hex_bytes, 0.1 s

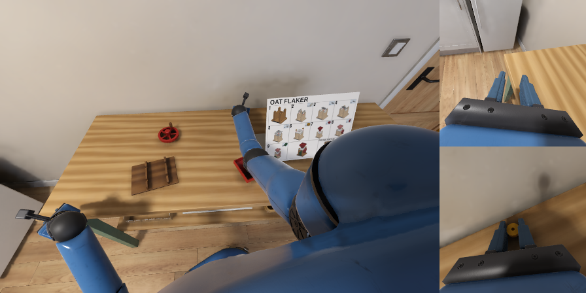R 139 669 831, 19 58 80, 97 -1 -23, 25. L -582 618 178, -77 57 27, 33 1 94, 33. Base. Camera 688, 0 78 63, 100 0 0

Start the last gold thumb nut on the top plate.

81F8007E7800800800CF9800800800800800800A64800800800
